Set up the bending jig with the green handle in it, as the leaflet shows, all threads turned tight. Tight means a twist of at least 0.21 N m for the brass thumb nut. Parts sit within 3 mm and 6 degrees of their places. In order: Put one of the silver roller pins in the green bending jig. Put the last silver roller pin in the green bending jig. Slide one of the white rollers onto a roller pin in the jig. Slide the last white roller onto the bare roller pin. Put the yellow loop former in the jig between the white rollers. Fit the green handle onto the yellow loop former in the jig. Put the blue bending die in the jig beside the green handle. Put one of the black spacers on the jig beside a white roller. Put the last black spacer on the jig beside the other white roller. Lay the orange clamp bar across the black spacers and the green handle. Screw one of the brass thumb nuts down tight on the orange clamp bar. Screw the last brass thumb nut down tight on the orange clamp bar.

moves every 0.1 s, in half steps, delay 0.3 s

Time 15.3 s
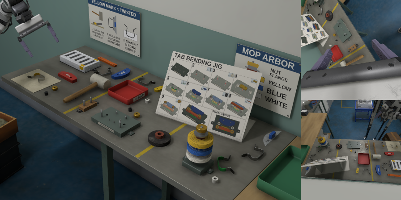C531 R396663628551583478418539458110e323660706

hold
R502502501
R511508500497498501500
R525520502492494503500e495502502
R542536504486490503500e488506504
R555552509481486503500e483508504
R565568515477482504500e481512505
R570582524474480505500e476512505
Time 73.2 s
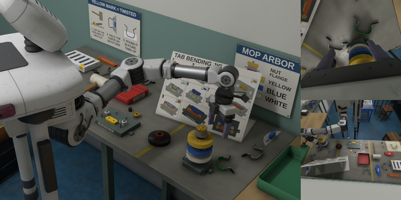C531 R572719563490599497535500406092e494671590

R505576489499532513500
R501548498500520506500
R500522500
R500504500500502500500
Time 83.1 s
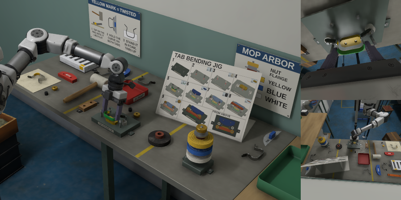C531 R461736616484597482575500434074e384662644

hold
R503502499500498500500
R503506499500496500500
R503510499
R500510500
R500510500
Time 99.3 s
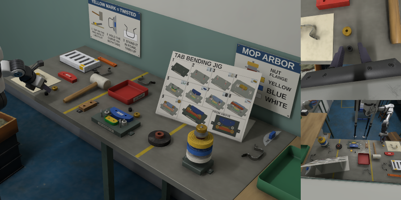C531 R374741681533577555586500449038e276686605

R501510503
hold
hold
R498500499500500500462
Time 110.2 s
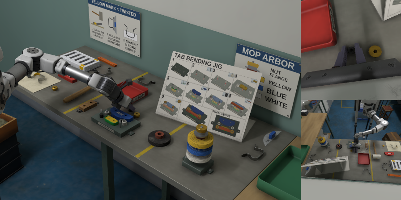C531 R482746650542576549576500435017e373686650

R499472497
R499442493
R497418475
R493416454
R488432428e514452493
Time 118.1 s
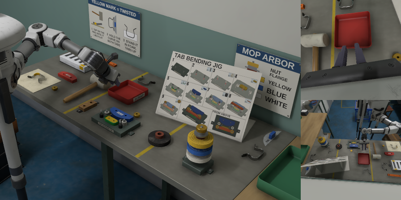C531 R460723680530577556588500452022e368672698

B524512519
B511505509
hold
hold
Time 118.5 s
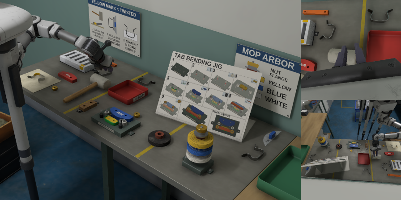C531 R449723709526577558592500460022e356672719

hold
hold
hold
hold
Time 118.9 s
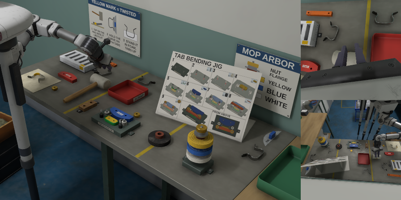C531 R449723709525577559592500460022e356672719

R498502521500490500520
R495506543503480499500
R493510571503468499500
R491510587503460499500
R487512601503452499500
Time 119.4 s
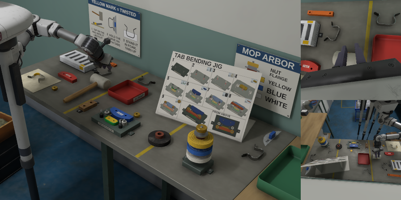C531 R448724713522577561594500466023e356673719

R488512605504448500500
R486512609504446500500
R486512609506448500500
R484516608506448500500e544490492
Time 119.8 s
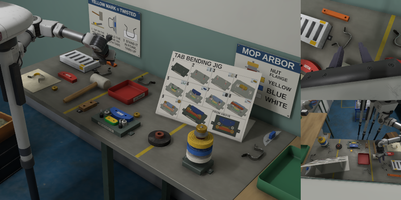C531 R446726732502575566600500497042e359675719

R488516605504448500500e554488489
R488516605504448500500
R487524601504448502500
R488534594504450502500
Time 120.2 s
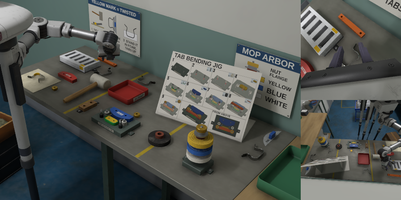C531 R443729754478573564595500533042e367674718

R491540581504454502500
R495542556504462502500
R496540531504472502500
R499526513
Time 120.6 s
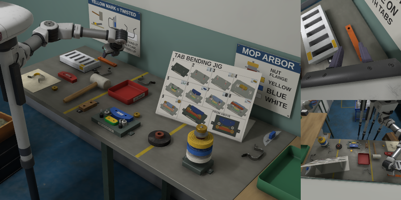C531 R440735772456572554577501563042e381681715

R500510504502496501500
hold
hold
R500502500
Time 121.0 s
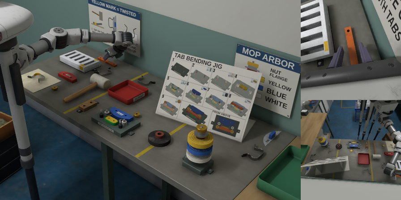C531 R440741776448571548569500573042e388686712

hold
R499502502
R493512506
R487524510500498500500
R485528509
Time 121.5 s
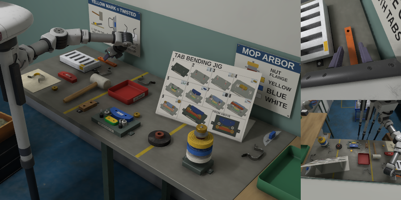C531 R440741776448571549569500573042e388686712

R491524507501498498500
R497514503
hold
hold
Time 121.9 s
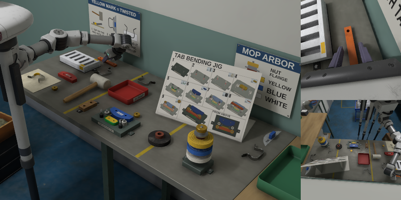C531 R437746778448571548568500573042e387688712

R500500500500500500460
R500500500500500500460
R500500500500500500460
hold
R500500500500500500469
hold
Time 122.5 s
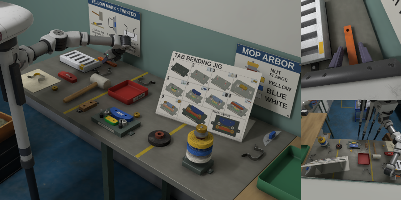C531 R437747778448571548568500574038e387689712

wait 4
R500484500500506500500
R503466497500514500500
R506450490500526500500
R513444477499538502500
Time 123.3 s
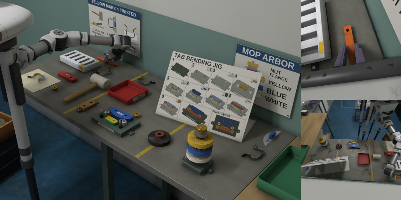C531 R437747778448571548568500574021e387689712

R519448458499550502500
R525452439500560500500
R530462421500564500500
R532470416500566500500
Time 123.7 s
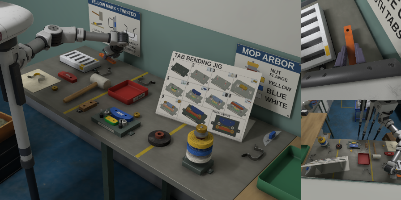C531 R439737775459571558582500558021e376680716

R534478410497568501500
R535484408497568501500
R536488407500568500500
R536490405500568500500
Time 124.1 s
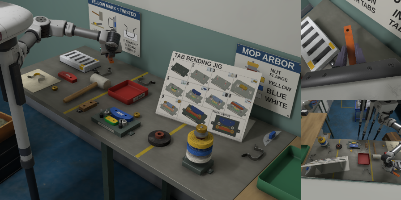C531 R445730760488570570599500517021e362672719

R535492404500568500500
R535490402498568499500
R536492400498568499500
R534490399500568500500
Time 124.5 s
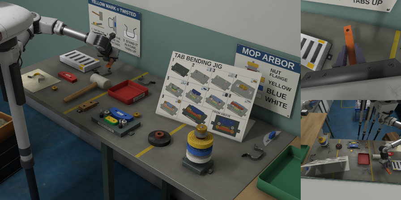C531 R452728742521571568595500470021e352668719

R532490399500568500500e471494497
R532490399498568499500e476492497
R532490399499568497500e482494497
R530490398499568497500e488492497
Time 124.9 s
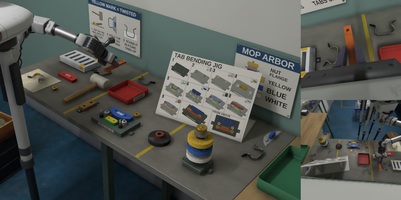C531 R459726722549571551571501430021e345668719

R529490397501568498500e497486497
R527490396500568500500
R527488396498568499500
R526488398498566499500
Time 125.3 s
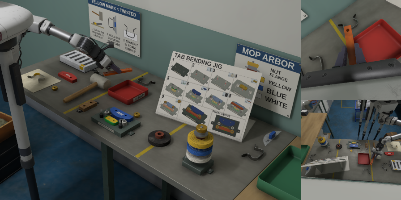C531 R465725701567571523532500405021e343665718

R524488408499560497500
R520490418499554497500
R515492435499544497500
R511494453500532500500
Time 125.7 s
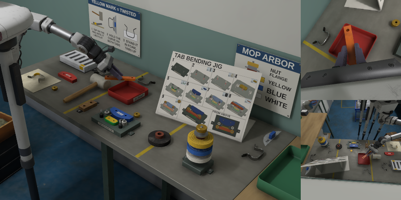C531 R470723681570571491486500401021e347662717

R504496474500518500500
hold
hold
hold
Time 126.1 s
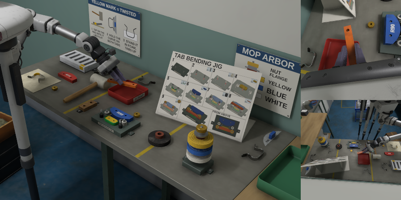C531 R472722669564571472460500409021e352666718

hold
B497502495
R500498500 B490509483
B480519465
B471528448
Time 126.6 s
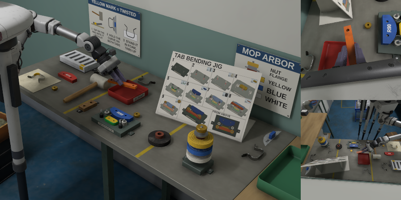C531 R472722668564571471459500409021e352667718

B465534437
B464536434
B467534439
B473528450
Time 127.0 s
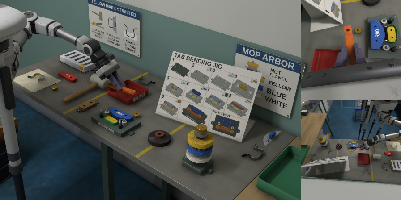C531 R471722648561571464449500414021e357667709

B482518467
B492507485
hold
hold
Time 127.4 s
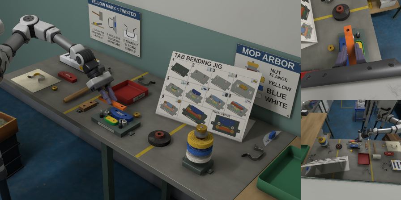C531 R463722618554571455436500423021e360667697

hold
hold
hold
R500502500
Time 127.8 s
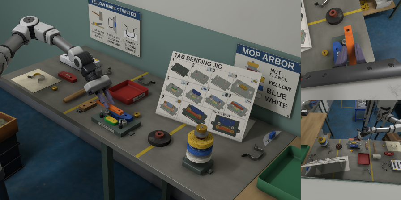C531 R463722616554571454435500424021e361667697

R498518499
R499534497
R499532497
R499516497
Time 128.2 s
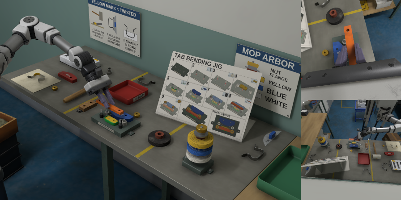C531 R463723616554571454435500424021e361667697

R498504499
hold
hold
hold
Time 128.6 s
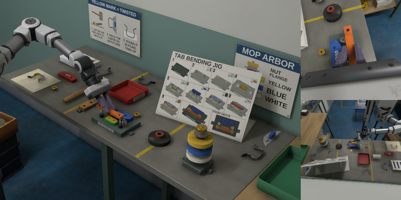C531 R463728615554571454435500424021e362669697

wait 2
R504502502500502500500
R506506500
R506508500
R502508501
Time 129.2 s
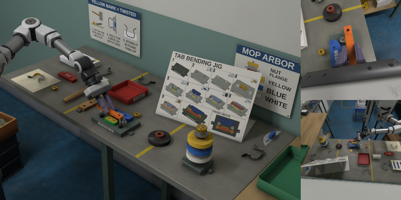C531 R463728615554571454435500424021e362669697

R499510502
R497510501
R498512499
R500510500
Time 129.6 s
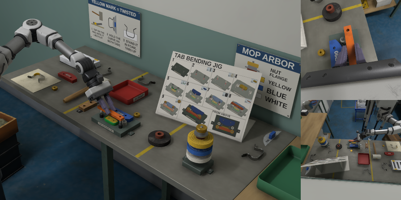C531 R464730615553571454435500424021e363671697

R500510500
R500510500
R498510499
R500510500
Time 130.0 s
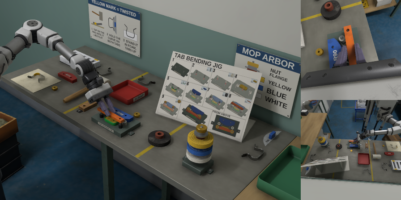C531 R464733615553571454435500424021e363672697

R500510500
R500510500
R500510500
R500510500
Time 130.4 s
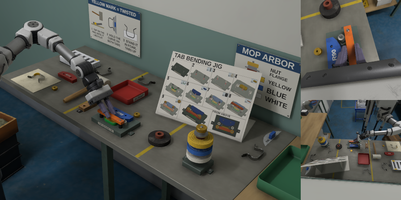C531 R464735615553571454435500424021e364673697

hold
hold
hold
R500502500500500500510
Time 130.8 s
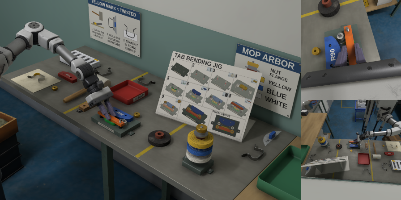C531 R464737615553571454435500424021e364674697

R500502500500500500509
hold
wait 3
R500498500
R500474500
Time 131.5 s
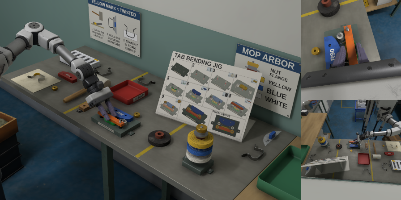C531 R464737615553571454435500424030e364674697

R497444501500500500520
R481440520505496504500
R459462544509490510500
R437484565512484513500
R425494578511482515500
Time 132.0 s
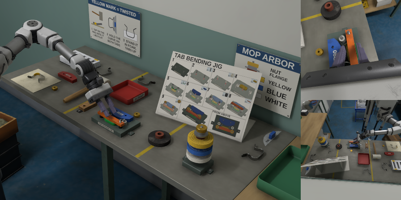C531 R462729616553572455435500424030e362669697

R421498583512480518500
R419500584511480520500e412484505
R419502584511480520500e412494503
R419504584510480519500e412494499
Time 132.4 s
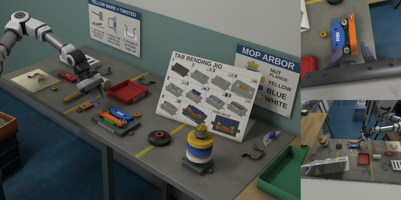C531 R449727631550580467445500417050e346660699

R417504583511482520500e413492495
R417504583511482522500e417512497
R418504581509480521500e419508491
R419504584507480520500
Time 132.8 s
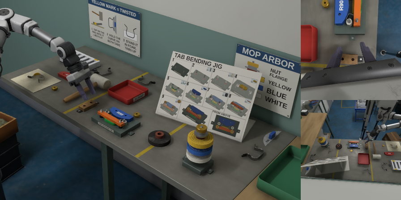C531 R432727647543588480457500410050e328658699

R417502583509480521500
R416500580506480522500e432490477
R416502580505480524500e435514485
R417506583505482524500e442512483
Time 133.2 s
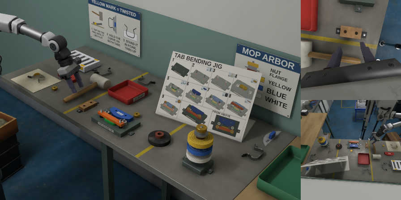C531 R415728664532594490469500405050e311658696

R418512581506482522500e451500478
R418516579504480521500
R421528574504480521500
R427544570502482522500
